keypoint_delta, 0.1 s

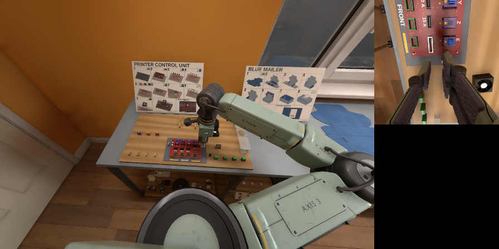R 72 481 326, 0 100 0, 10 0 99, 18. Base. Head 4 48. Camera 568, 0 74 67, 100 0 0

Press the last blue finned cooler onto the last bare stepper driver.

R529509480498500500502500500 B500500500
